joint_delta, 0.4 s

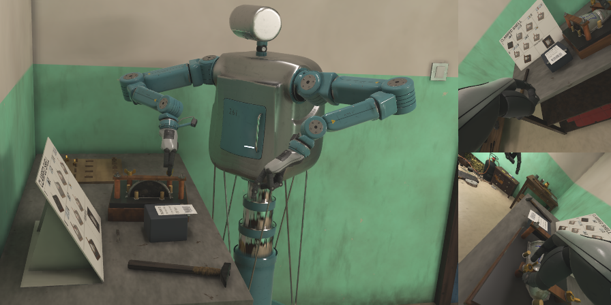R joints 77 43 -92 126 44 -60 49, 401 -68 960, -1 0 -100, 73 69 -1, 15, tips 14 26 124, 15 68 125, 6 44 74. L joints 33 97 -49 131 61 -37 33, 379 359 988, 0 0 -100, -95 30 0, 0, tips 33 -78 95, 29 -110 121, 5 -40 64. Torso joints 358. Base. Camera 1661 1331 1535, -72 -65 -26, -68 73 6

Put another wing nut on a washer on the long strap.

R541514500497585539406502t502499500i500501500m500500500 L500499500499500500500500t500500500i500500500m500500500 B500500500
